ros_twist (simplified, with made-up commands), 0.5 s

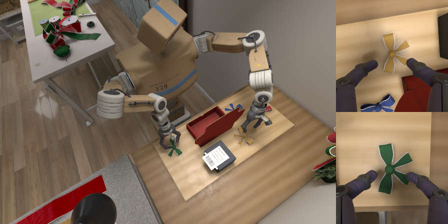R 363 -167 950, 31 -2 -95, -5 -100 0, 49, tips 0 -33 146, 0 32 146. L 532 220 996, 20 -11 -97, -13 -99 9, 48, tips 0 33 146, 0 -32 147. Base. Camera 684 -259 1827, -50 17 -85, 50 86 -12

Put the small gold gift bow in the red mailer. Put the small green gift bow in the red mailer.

right_twist: {linear: {x: 0.000, y: 0.000, z: 0.000}, angular: {x: 0.00, y: 0.00, z: 0.00}}
right_gripper: {position: 0.048}
right_thumb: {thumb_x: 0.000, thumb_y: 0.000, thumb_z: 0.000}
right_index: {index_x: 0.000, index_y: 0.000, index_z: 0.000}
left_twist: {linear: {x: -0.004, y: -0.013, z: -0.074}, angular: {x: 0.04, y: 0.16, z: -0.10}}
left_gripper: {position: 0.048}
left_thumb: {thumb_x: 0.000, thumb_y: 0.000, thumb_z: 0.000}
left_index: {index_x: 0.000, index_y: 0.000, index_z: 0.000}
cmd_vel: {linear: {x: 0.000, y: 0.000}, angular: {z: 0.000}}
